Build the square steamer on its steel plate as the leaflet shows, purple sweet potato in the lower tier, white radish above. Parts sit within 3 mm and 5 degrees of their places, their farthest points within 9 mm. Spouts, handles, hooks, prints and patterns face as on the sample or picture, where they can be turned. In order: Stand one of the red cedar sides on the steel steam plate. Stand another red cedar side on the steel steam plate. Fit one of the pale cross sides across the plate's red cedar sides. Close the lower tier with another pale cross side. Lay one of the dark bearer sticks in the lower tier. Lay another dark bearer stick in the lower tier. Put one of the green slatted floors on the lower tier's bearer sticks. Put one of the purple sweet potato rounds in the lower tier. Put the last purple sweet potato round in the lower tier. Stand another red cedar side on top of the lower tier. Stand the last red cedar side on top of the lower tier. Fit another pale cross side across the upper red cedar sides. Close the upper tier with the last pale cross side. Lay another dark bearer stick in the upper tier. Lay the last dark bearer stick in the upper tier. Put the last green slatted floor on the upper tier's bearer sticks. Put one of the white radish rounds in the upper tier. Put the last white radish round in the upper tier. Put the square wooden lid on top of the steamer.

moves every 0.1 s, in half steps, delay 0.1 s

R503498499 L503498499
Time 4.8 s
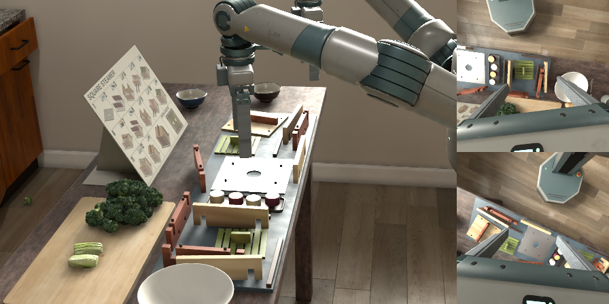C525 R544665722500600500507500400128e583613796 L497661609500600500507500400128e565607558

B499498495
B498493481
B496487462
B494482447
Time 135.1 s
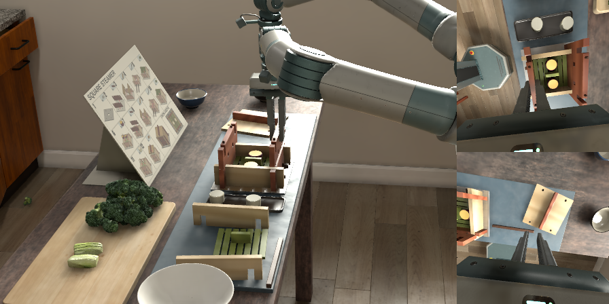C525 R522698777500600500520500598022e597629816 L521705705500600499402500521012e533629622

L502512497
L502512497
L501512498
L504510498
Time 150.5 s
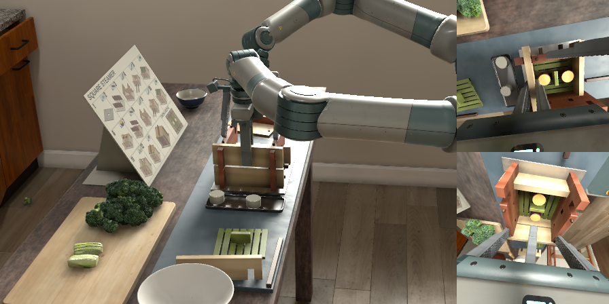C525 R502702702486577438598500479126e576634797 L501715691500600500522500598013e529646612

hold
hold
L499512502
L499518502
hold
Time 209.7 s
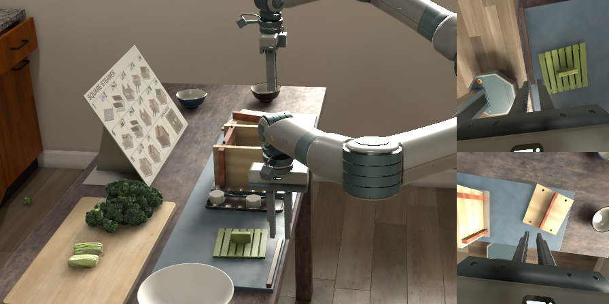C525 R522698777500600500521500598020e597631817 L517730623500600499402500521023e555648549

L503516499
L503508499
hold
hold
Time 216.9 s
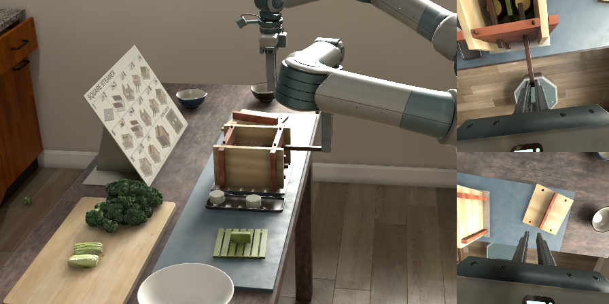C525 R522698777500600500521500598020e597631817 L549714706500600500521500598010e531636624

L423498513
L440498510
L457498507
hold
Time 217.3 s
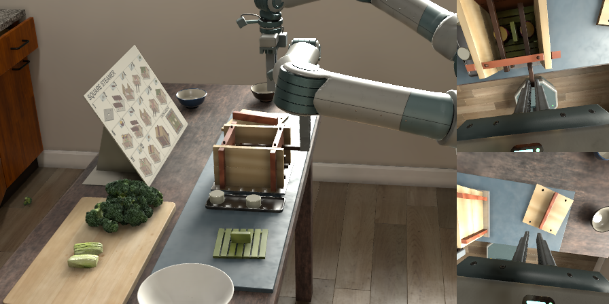C525 R522698777500600500521500598020e597631817 L537714708500600500521500598010e530638624

hold
hold
L501498498
hold
hold
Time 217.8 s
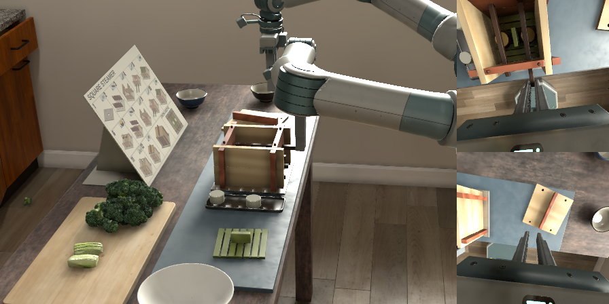C525 R522698777500600500521500598020e597631817 L536714708499600500521500598010e530638624

L498498499
L497498498
L493498500
L490498500
L487498501
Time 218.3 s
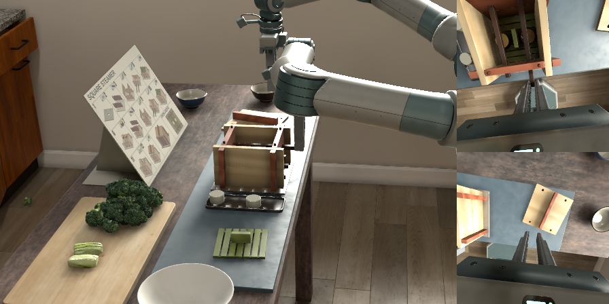C525 R522698777500600500521500598020e597631817 L535714709499600500521500598010e530639624

L488498499
L488498499
L488498499
L487498501
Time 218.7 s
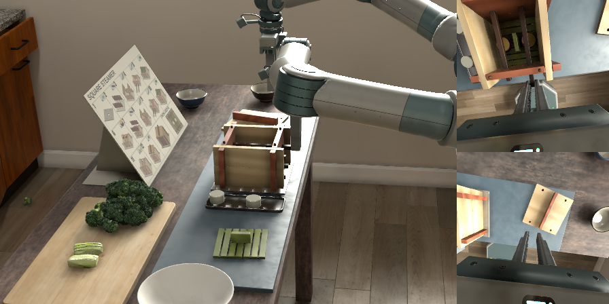C525 R522698777500600500521500598020e597631817 L533714709499600500521500598010e530639624

L487498501
L487498501
L487498501
L487498501
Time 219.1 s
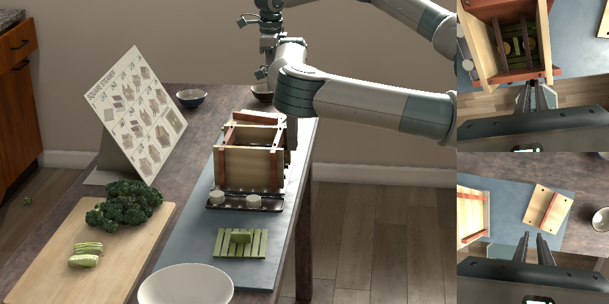C525 R522698777500600500521500598020e597631817 L530714710500600500521500598010e530640625

L489498502e501498506
L489498502
L493498500
hold
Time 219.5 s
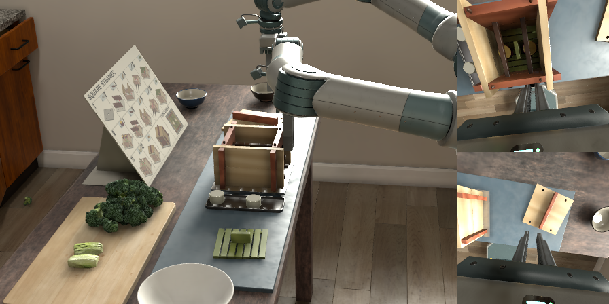C525 R522698777500600500521500598020e597631817 L528714710499600500521500598010e530639625

L499498497
L499498497
hold
L501498498500500500510
hold
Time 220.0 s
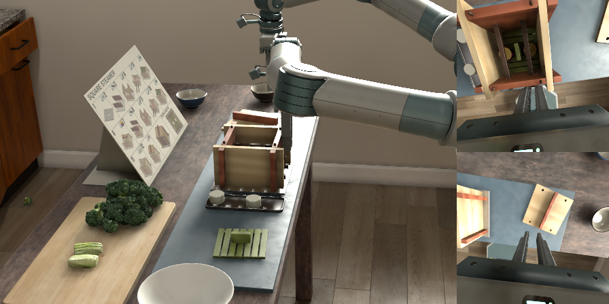C525 R522698777500600500521500598020e597631817 L527714710499600500521500598012e530639625

hold
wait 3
L502476497
L502450497
L501416498
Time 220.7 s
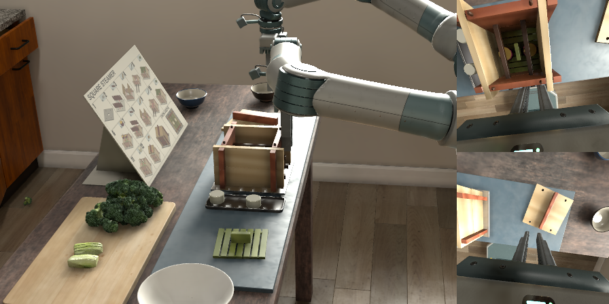C525 R522698777500600500521500598020e597631817 L527713710499600500521500598020e531638625

L501400496e514448497
L494396477
L485410451500498500503
L472448421
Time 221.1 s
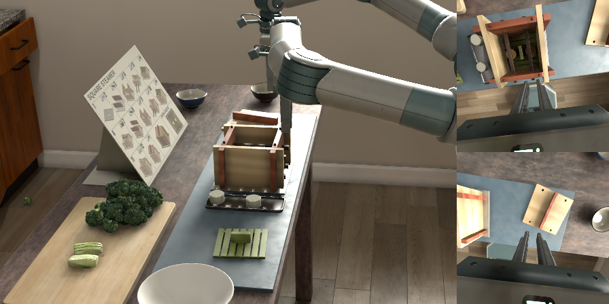C525 R522698778500600500521500598020e597631817 L527696709499600500521500598020e533629622

L461490394500496500500e501506406
L455522380500496500500e500522393
L456534376e503530389
L456536376498496499500e506534395
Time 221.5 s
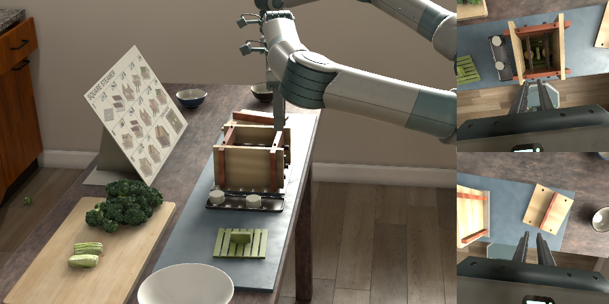C525 R522698777500600500521500598020e597631817 L520694691499600501519500598023e533631604

L456536379e511536394
L456538379498496499500e515536399
L455538378500496500500e519536404
L455538378500496500500e523538405
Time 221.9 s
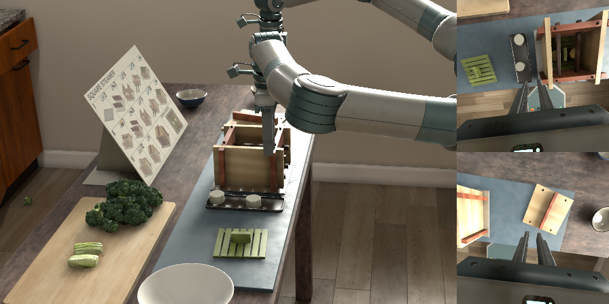C525 R522698777500600500521500598020e597631817 L512701670500600500517500599023e536636586

L455536378500496500500e526536411
L455536378e528538415
L456536379499496502500e530532424
L456536379499496502500e532530428
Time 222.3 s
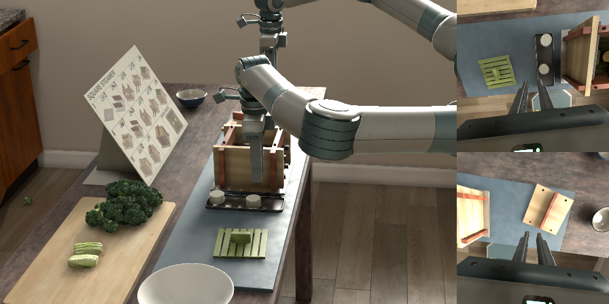C525 R522698777500600500521500598020e597631817 L504708649500600501515499599023e541642570

L457536382
L461534389498496499500
L466532404
L478534437
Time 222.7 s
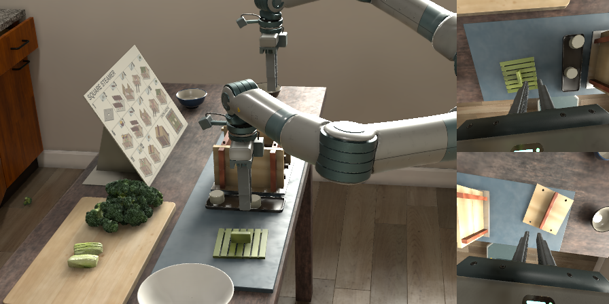C525 R522698777500600500521500598020e597631817 L496714629500600501512499599023e547648559

L489536466499498502500
L498526489
L501512498
hold
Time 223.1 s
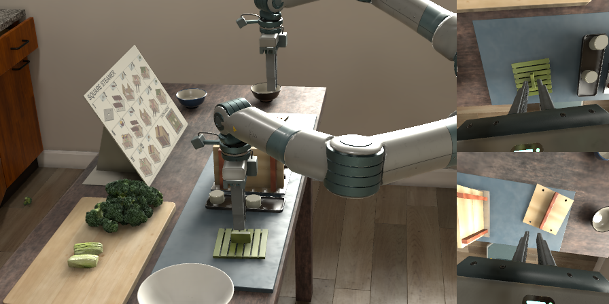C525 R522698777500600500521500598020e597631817 L494720622500600500511500599023e548650556

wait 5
L502496501
hold
hold
L502498501
hold
